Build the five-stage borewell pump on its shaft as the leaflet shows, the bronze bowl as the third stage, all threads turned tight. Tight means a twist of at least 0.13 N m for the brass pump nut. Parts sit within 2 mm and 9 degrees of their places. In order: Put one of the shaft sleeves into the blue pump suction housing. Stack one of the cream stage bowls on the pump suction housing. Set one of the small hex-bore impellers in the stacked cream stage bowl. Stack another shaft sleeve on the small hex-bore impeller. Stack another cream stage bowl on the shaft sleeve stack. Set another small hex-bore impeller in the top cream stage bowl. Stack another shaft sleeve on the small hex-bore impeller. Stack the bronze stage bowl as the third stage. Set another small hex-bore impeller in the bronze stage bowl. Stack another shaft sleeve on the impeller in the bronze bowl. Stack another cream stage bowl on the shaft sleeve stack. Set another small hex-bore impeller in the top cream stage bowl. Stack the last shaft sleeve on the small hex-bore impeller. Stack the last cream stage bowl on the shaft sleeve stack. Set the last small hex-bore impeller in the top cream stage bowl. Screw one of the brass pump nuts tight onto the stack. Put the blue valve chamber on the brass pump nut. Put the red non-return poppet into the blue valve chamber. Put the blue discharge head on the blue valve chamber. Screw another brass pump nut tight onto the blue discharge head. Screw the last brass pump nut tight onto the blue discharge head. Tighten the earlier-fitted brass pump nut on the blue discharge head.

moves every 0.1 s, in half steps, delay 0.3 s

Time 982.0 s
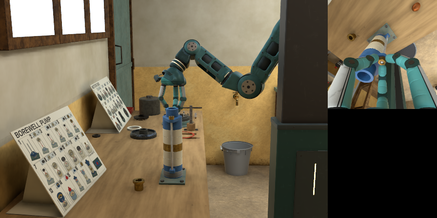C512 R509578625497599485596508529019t500482653i515509653m485509652e581555616

hold
hold
R500500500500470500500
R499500501500440500500
R497500503500430500500
R497500500497432500500
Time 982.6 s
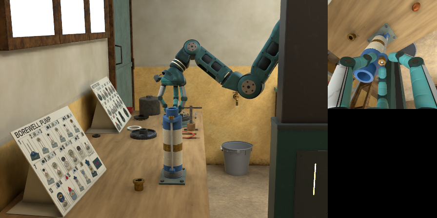C512 R509578625497599485595507531030t500477653i520512653m480512652e581555616

R499498499497458500500
hold
hold
hold
hold
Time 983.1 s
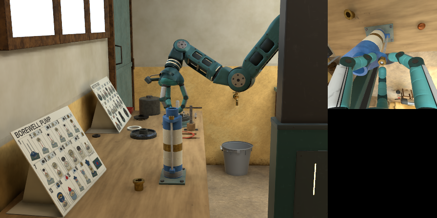C512 R509578625505599485567508574030t500477653i520512653m480512652e573549621

Rt500504500i497499500m502499501
Rt500506500i496497500m504498501
Rm504498500
Rt500506500i495497500m505497500
Rt500506500i495497500m505497500
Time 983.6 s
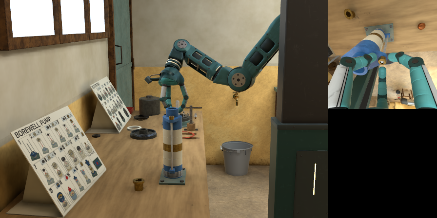C512 R509578625505599485567508574028t500479653i519511653m480511653e573549621

Rt500503500i495497500m505497500
Rt500500499i495497500m505497500
Rt500504499i498499499m502499499
Rt500513494i488493492m513493492
Rt500521490i478487485m522487485
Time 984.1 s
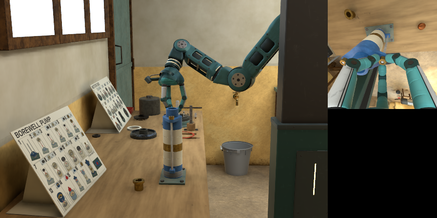C512 R509578625505599485567508574015t500484654i514508653m486508654e573549621

R500500500500502500500t500521489i478487485m522487485
R501500501500514500500t500522488i476486483m524486483
R501500501500528500500t500524486i473484480m527484480
R501500501500536500500t500522487i475485482m525485482
R503498500500538500500t500523486i474484480m527484480
R503498500500536500500t500524486i473484479m528484479
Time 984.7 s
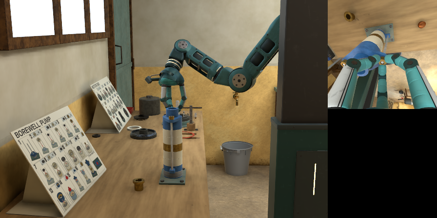C512 R509578625504599485573508568012t500486653i512507652m487507652e574549621

R503498500500536500500
R503498500500538500500
R503500500500538500500
R503500500499538499500
R503500500499538499500
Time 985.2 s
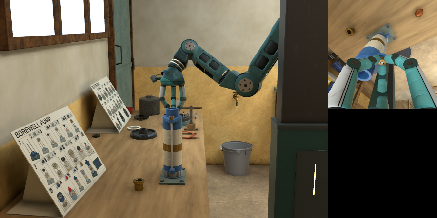C512 R509578625498599485591508540012t500487653i512507652m488507652e579553618

R503500500500538500500
R503500500500536500500
R501500501497524500500
hold
hold
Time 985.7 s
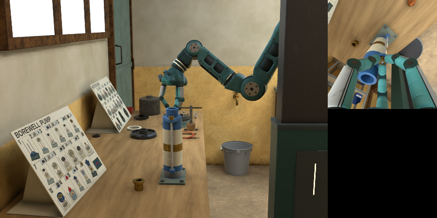C512 R509578625493599487599508507012t500486653i512507652m487507652e583556614

R501500501500502500500t500520488i477486484m523486484
Rt500508496i491495495m509494495
Rt500499500i501500500m499500500
Rt500499500i501501500
Rt500499500i502501500m499501500
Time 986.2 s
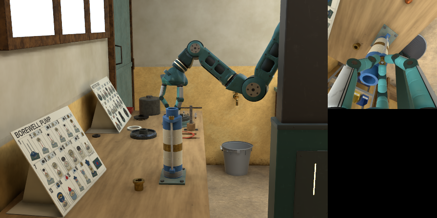C512 R509578625492599487600508501012t500486653i512507652m487507652e584557613

R500500500t500499500i502501500m499501500
Rt500495499i504503500m496502499
Rt500492498i506503500m493504499
Rt500493499m494503500
Rt500497499m497502500
hold
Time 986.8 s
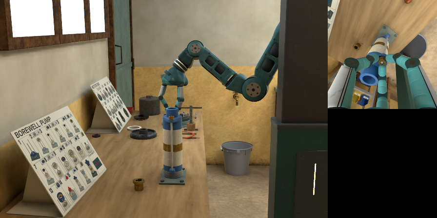C512 R509578625492599486600508500021t500481653i516509652m484509652e584557613

Rt500501500
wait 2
R500496500
R500482500e500484500
R500466500e500466500
R500458500e500458500
R500460500e500460500
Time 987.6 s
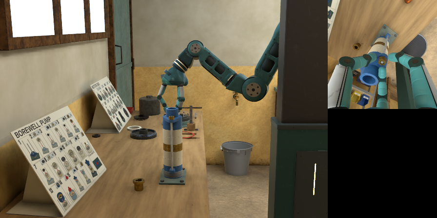C512 R509578625492599486600508500030t500477652i520512652m480512652e584557613

R500468500e501464499
R500484500e501480499
hold
hold
R500498500
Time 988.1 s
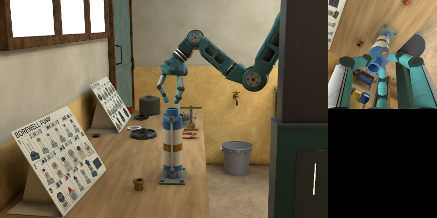C512 R509568625492599486600508500030t500477652i520512652m480512652e584547613

hold
hold
R499498487501490499500
R496498473504478499500
R494498460504470499500
R493496453504466499500
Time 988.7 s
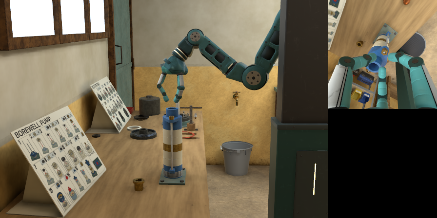C512 R509567625492599486600508500030t500477652i520512652m480512652e584546613

R491496452504464499500
R491496452504464499500
R494496452506464497500
R493496451504464499500
R493496451504464499500
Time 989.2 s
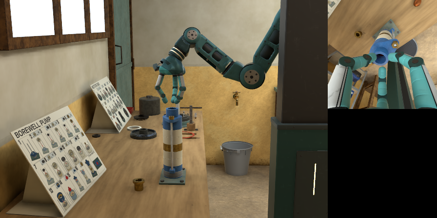C512 R507567614497599489596506528030t500477652i520512652m480512652e580545611

R495496451504462499500
R494496449504462499500
R495498451504464499500
R495496451506464500500
R495496451506464500500
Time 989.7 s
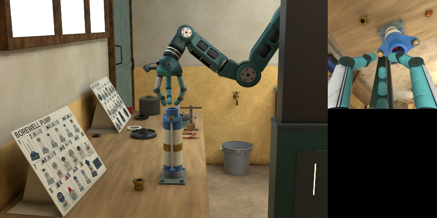C512 R506566601502600494580502559030t500477652i520512652m480512652e575542607

R497498449504464499500
R497498449504464499500
R497498449506464500500
R497498449504464501500
R497500449506464500500
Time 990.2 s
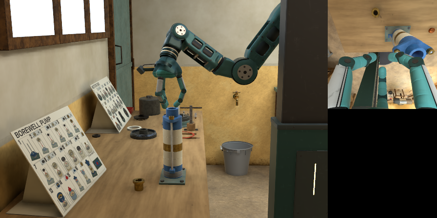C512 R504565587503600500555498583030t500477652i520512652m480512652e570539601

R497500449506464500500
R500498449504462499500
R500500449503464500500
R500500449504464501500
R501500448506464500500
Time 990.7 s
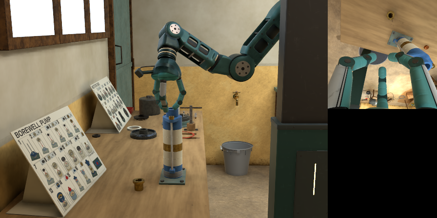C512 R503565573502600507523492597030t500477652i520512652m480512652e565535594

R501498448506464500500
R500498449504464501500
R500500455504468501500
R501500462504474501500
R503500477503484500500
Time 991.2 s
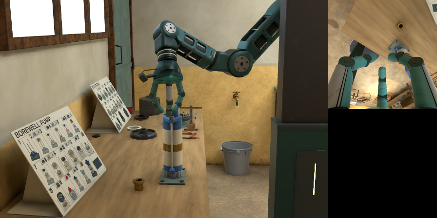C512 R503565559499599512488487599030t500477652i520512652m480512652e561530585

hold
hold
hold
R500500500
B502500500
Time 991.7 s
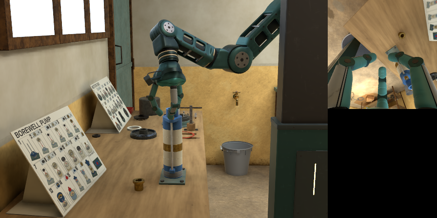C512 R503565551495599515469484594030t500477652i520512652m480512652e559527580

B511500500
B525500500
B538500500
B549500500
B556500500
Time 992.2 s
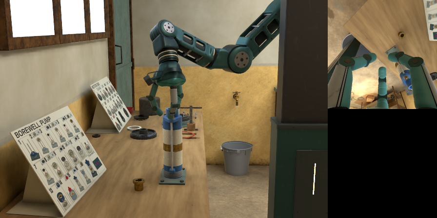C512 R504565552495599515469484594030t500477652i520512652m480512652e560527581

B559500500
B557500500
B552500500
B544500500
B532500500
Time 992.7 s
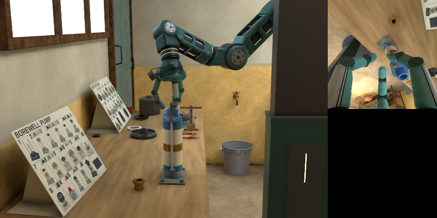C512 R505565580495599515469485594030t500477652i520512652m480512652e561527608

B518500500
hold
hold
hold
hold
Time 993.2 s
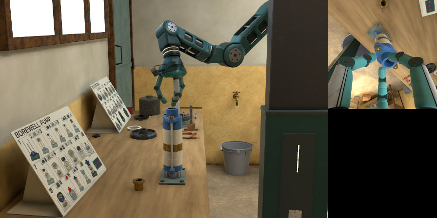C512 R507565602495599514469485594030t500477652i520512652m480512652e563527629

hold
hold
hold
hold
hold
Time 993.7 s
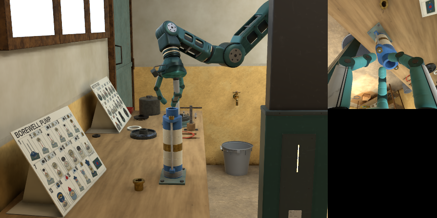C512 R507565600495599515469484594030t500477652i520512652m480512652e563527629

R500520492
R500540492
R501548496
R500544500
R500536500
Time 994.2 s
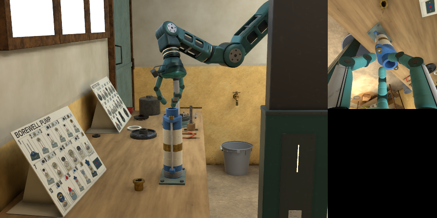C512 R507567599495599515469484594030t500477652i520512652m480512652e563527629

R500528500
R500516500
hold
hold
hold
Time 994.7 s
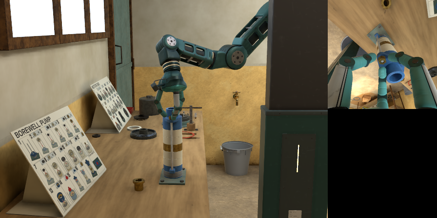C512 R507577599496599515469484594030t500477652i520512652m480512652e565529629

hold
R501500499t500504500i496498500m504498500
hold
Rt500504500i496498500
Rt500504500i496498500m504498500
